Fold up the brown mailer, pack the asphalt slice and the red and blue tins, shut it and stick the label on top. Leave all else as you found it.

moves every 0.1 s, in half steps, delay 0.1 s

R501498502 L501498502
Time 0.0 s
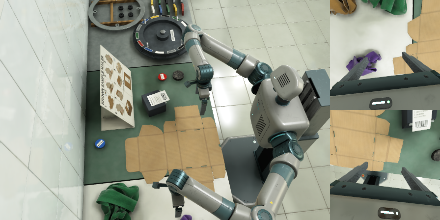C558 R545857479500600500489500599128e537809561 L510856346500600500489500599128e586803311

R501496502 L501496502
R501492502e499496498 L502490503e495494504
R503484500e499488498 L502482503e497486502
R503474500e499478498 L504472502e497474502
R503464500e498468501 L503464500e496466501
R501454502e498460501 L503454500e496458501
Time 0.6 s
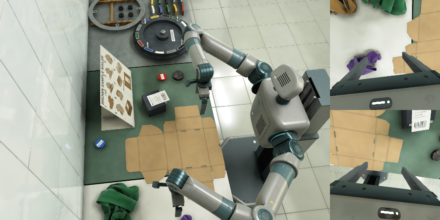C558 R545854479500600500489500599128e537805561 L510853346500600500489500599128e586799311

R501446502e498452501 L501446502e494450502
R502440503e500446500 L501438502e495444504
R502432503e502440499 L501430502e494440505
R504432502e500440500 L502432503e494440505
R503434500e499442498 L502434503e495442504
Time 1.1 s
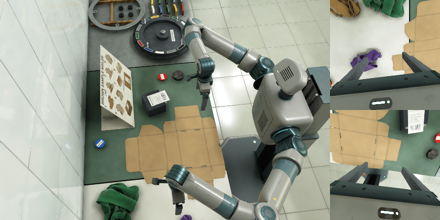C558 R545844479500600500489500599128e537796561 L510843346500600500489500599128e586790311

R503442500e499446498 L501440502e495444504
R501444502e499448498 L503442500e495446504
R501444502e500450500 L503442500e495446504
R501446502e500452500 L503444500e495450504
R504450502e498456501 L501450502e494454502
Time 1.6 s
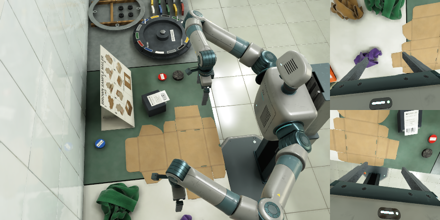C558 R545830479500600500489500599128e538782561 L510829346500600500489500599128e586776311

R504450502e497454500 L501448502e494452502
R502446503e497450500 L502444503e494446502
R501440502e500446500 L502440503e495442504
R501444502e500450500 L504444502e495446504
R503448500e500452500 L504448502e495450504
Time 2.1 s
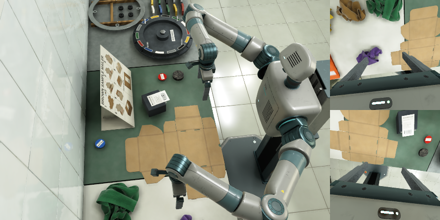C558 R545819479500600500489500599128e538771561 L510818346500600500489500599128e586765311

R503454500e497456500 L501452502e494454502
R501448502e497452500 L501448502e494450502
R502444503e497448500 L501442502e494446502
R502440503e500444500 L504438502e495442504
R504442502e500448500 L504440502e495446504
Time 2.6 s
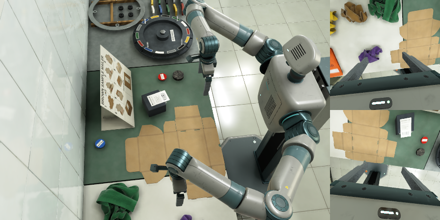C558 R545809479500600500489500599128e538760561 L509807346500600500489500599128e586754311

R504446502e499452498 L504444502e495450504
R503448500e499454498 L501448502e492452503
R501450502e497454500 L501450502e492450503
R501446502e497450500 L501446502e492446503
R502444503e498448501 L502442503e495444504
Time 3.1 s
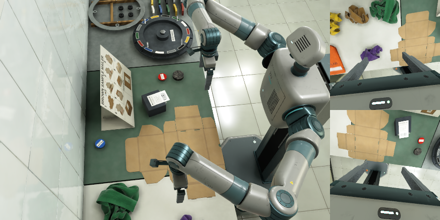C558 R545798479500600500489500599128e537749561 L510797346500600500489500599128e586743311

R502442503e500448500 L502442503e495446504
R504446502e500450500 L504444502e495448504
R503448500e499452498 L504448502e495450504
R503448500e499454498 L501448502e495450504
R501450502e497456500 L501450502e492454503
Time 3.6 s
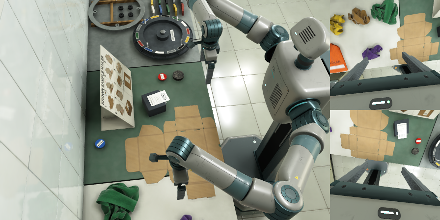C558 R545786479500600500489500599128e538738561 L510785346500600500489500599128e586732311

R501448502e497454500 L501446502e492450503
R502446503e498450501 L502442503e494448502
R504444502e498448501 L504444502e494446502
R504450502e498450501 L504450502e494448502
R504458502e497458500 L504458502e494452502
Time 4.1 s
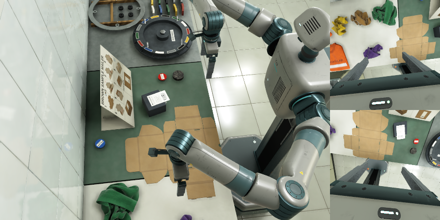C558 R545776479500600500489500599128e537727561 L510774346500600500489500599128e586721311

R501468502e497470500 L502466503e494464502
R501478502e497482500 L502476503e495474504
R501486502 Le492492503
hold
hold
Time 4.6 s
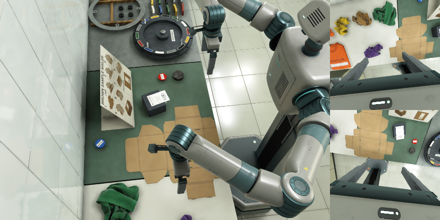C558 R545770479500600500489500599128e537722561 L510769346500600500489500599128e586716310

hold
hold
B497500498
B485500490
B469501479
B455503470
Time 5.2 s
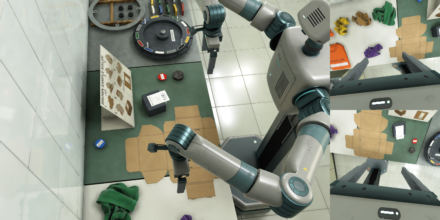C558 R548771481501600500491500600128e546722565 L509770349501600500491500600128e588716313

B448503466
B448503466
B456502471
B471501480
hold
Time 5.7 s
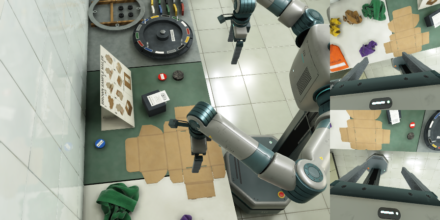C558 R580769494499600500502500600128e581722576 L527768367499600500502500600128e596716322

hold
hold
hold
hold
hold
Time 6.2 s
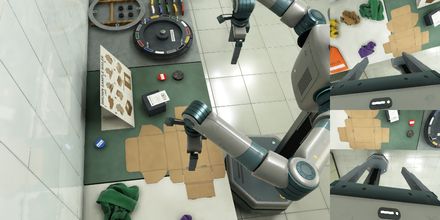C558 R577771494501600500503500600128e582722576 L523770367501600500502500600128e596716322

hold
hold
hold
hold
hold
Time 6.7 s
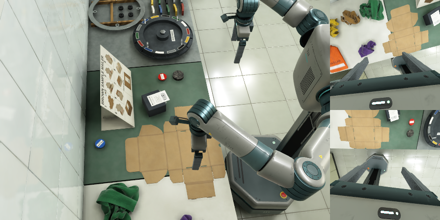C558 R579770494500600500503500600128e582722576 L525769367500600500502500600128e596716322

hold
L508494501
R497508500500500503460 L504510505500500503460
R461546489499498506460 L490558513500498507460
R427588478500496510460 L477612523500496513460
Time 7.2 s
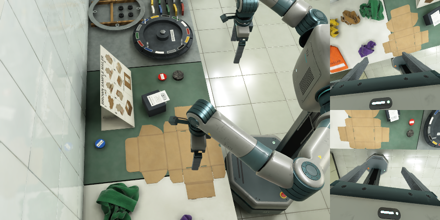C558 R578771494499600500503500600098e581723576 L525770368499600500502500600101e596717321

R403618469500496513460 L469652529499494518460e484564489
R395628465499496516460 L466666531499494521460e482564493
R394628463499496518460 L469666532499494521460e482566496
R395628465499494518460 L473662533500494523464e477570503
R395628465497494520486 L474662535500494523500e473572508
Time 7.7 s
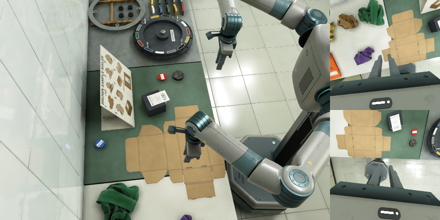C558 R558795487491600500500500600000e574740570 L518802373487599498498501600000e592730320

R393628466497494520500 L471664535500494523500e470578513
R393628466497494520500 L468664534501494522500e466576521
R393630466500494520500 L468666534501494522500
R393630466500494520500 L468664534500494523500
R392628464497494520500e485578451 L470664533500494523500
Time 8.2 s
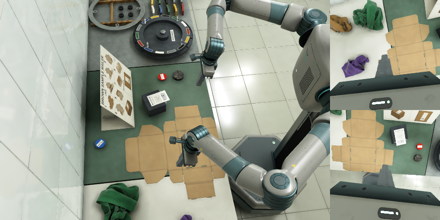C558 R535822480479598499496500600000e569757562 L512836380473596497493501600000e586746324

R392626464497494520500e487576447 L470662530500494523500
R393626466497494520500e489576443 L469660526500496520500
R393628466497496520500e490578434 L470648520499496516500
R393628466497496520500 L471636512
R399628467499496518500 L472624506500498507500e477582553
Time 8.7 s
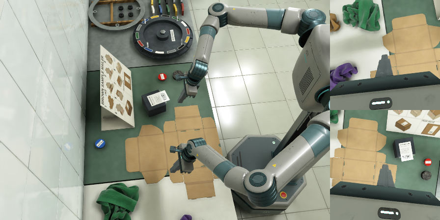C558 R513849472468595497492500600000e567773550 L505870385461592496490500599000e579766333

R407626471498496517500 L473612501e482572549
R425622477498496514500 L482576499
R441618485
R457616493e512568433
R468606497e514560436 L501498502
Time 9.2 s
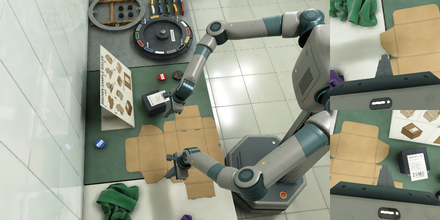C558 R495875467461592496489500599000e568788536 L501888385460591496489500599000e577776339

R482574499
R493538500500500503500
hold
hold
hold
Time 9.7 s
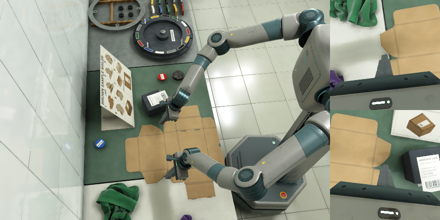C558 R492888466460591496489500599000e569793531 L501888385459591496489500599000e577776339

hold
hold
R501496502
R502496503 L504494502
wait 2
R504496502 L502496503
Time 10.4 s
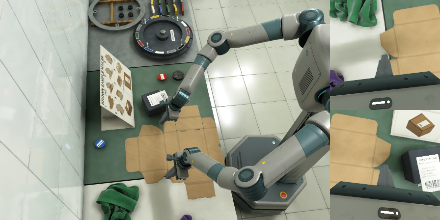C558 R492887466460591496489500599000e569793531 L501887385459591496489500599000e577776339

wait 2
R501500502 L501500502
R495514504 L497516502
R491530504 L492532503499502498500
R492538503 L491540504
R495536504 L495534504
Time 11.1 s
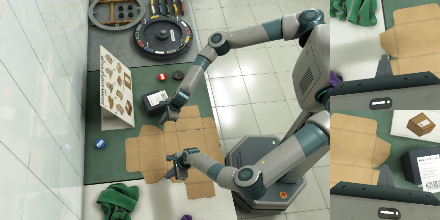C558 R491890467460591496489500599000e570796529 L500891385460591496490500599000e576778342

R500528500 L501528502
R504522502 L502522503
R504514502
hold
hold
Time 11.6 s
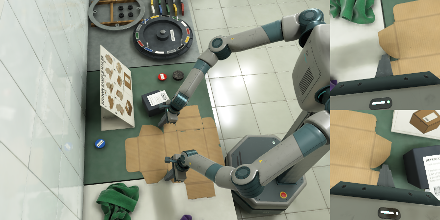C558 R490895467459591496489500599000e571798526 L499895386460591496490500599000e576781344

hold
R515502506 L514500505
R530500512 L529496511
R558498533e506496564 L557496532
R585500556e513496593 L586496553e510506490
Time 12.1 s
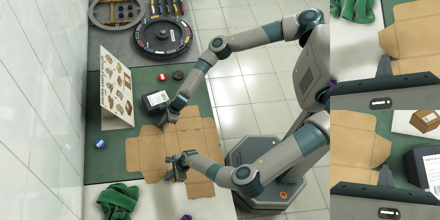C558 R492895467459591496489500599000e572798530 L500895386460591496490500599000e577781342

R603500575 L603496572500498500500e509516496
R606500580 L607496577e504518505
R597500574 L599498573e503520508
R586500563500498497500 L589500563e502520509
R571502544 L573500542e504518505
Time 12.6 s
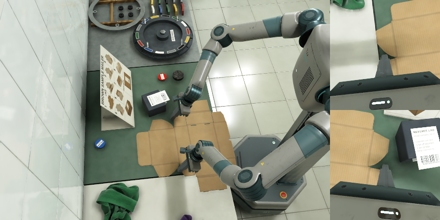C558 R511895481459591495489500599000e578798553 L521895400459591495489501599000e579785341

R555496523 L555494526e504510499
R532474506500500500500 L528474514502504499500e501488492
R516454498 L504454515505512496500e496466488
R521448489500496503500 L493456533511536489500e487448490
R547464482500494503500 L493472553518558481500e480440497
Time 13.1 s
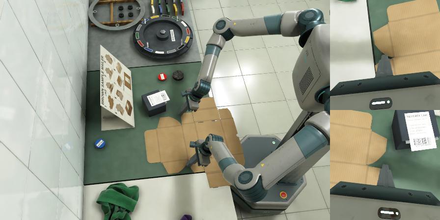C558 R519891485459591495489500599000e579795560 L528891405460592498493499600000e579782339

R569482478499492506500 L500488563520568480500e468436517
R579488475499492506500 L503492563520566480500e465438527
R582492472498492507500 L505494559518562481500e462448539
R581494474498492507500 L506494554518558484500e466462541
R579496475499492506500 L503494550516554485500e475486537
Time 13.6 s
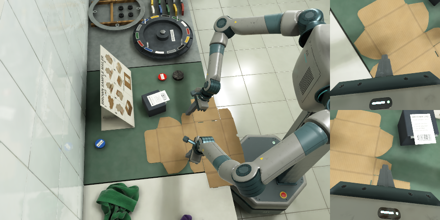C558 R532887480456589493484500599000e581797562 L528889416477595522532486594000e574772342

R575494476499492506500 L502496546516552485500e493522523
R573494477498492504500 L505496546516550485500e505556516
R572494475499492506500 L510496546516552485500e514580515
R584494471498492507500 L512496551519560483500e513598533
R600494466498490507500 L511494557521570479500e509608561
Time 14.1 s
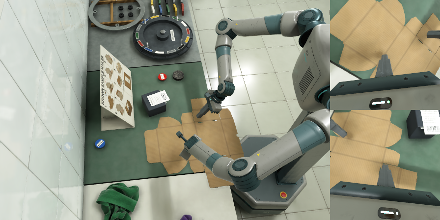C558 R548886474453587489477500597000e585803563 L528888427502592538564470571000e573779348

R609492464496490508500 L513494560523574477500e496606596
R610492463497488510500 L515494559523574477500
R612494465497488510500 L515496556523572480500
R620496459497488512500e533562467 L512504546519560483500
R632498455495488519500e544576459 L511512534514544489500
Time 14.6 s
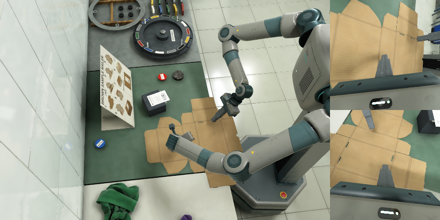C558 R571885467448584483470501595000e591814559 L530888438537583542583450525000e570796372

R641504450489488529500e561592451 L507524520508526494500
R644510448485488537500e581602451 L506530508
R641516447483490543500e614614458 L504534502
R634520448481490547500e653618476 L503530498
R613528456481492547500e655602489 L503522500
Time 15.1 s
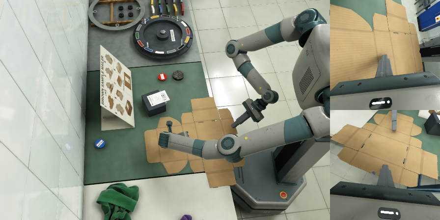C558 R599887456433569472462500592000e610835549 L531893442548578540583445509000e570801387

R580540469480494546500e632574497
R539562482480496546500e610550502 L503512500
R507588490478498547500e587540489
R484592495480498546500e560530477
R462576496484498538500e524520466
